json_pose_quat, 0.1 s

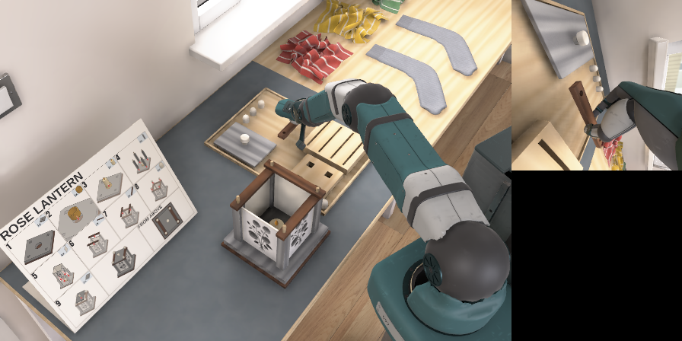R -162 -719 57, -53 -21 -82, 36 -93 0, 9, tips 15 29 124, 15 62 126, 7 44 65. Base. Camera 526 185 1197, -33 -54 -77, -85 53 -1
{"arm": {"position": [-0.162, -0.719, 0.057], "rotation": [0.055, 0.938, 0.175, -0.294], "gripper": 0.009, "thumb": [0.015, 0.029, 0.124], "index": [0.015, 0.062, 0.126], "middle": [0.007, 0.044, 0.065]}, "base": [0.000, 0.000, 0.000]}

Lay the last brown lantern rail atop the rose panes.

{"arm": {"position": [-0.140, -0.708, 0.103], "rotation": [0.059, 0.936, 0.187, -0.293], "gripper": 0.000, "thumb": [0.015, 0.033, 0.123], "index": [0.016, 0.058, 0.125], "middle": [0.007, 0.044, 0.068]}}
